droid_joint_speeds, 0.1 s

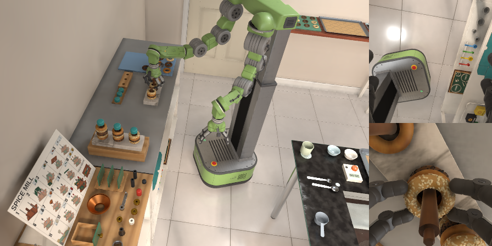R joints -13 17 40 46 134 130 17, 585 -79 56, 0 0 -100, -64 77 0, 41, tips 18 -30 131, 18 27 131, -18 26 131, -18 -27 130. L joints 44 -24 68 66 125 142 -112, 350 458 62, 0 0 -100, 97 -23 0, 126, tips 18 74 147, 18 -74 147, -18 -74 147, -18 74 147. Torso joints 769. Base. Camera 878 1526 1311, -22 -68 -70, -97 25 7

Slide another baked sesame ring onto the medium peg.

[0.00, 0.01, -0.03, 0.00, 0.03, -0.04, 0.02, 0.67, 0.000, -0.011, 0.010, 0.000, 0.010, -0.010, 0.000, 0.021, 0.001, 0.000, -0.021, 0.001, 0.00, 0.00, 0.00, 0.00, 0.00, 0.00, 0.00, 0.00, 0.000, 0.000, 0.000, 0.000, 0.000, 0.000, 0.000, 0.000, 0.000, 0.000, 0.000, 0.000, 0.000, 0.000, 0.000, 0.00]
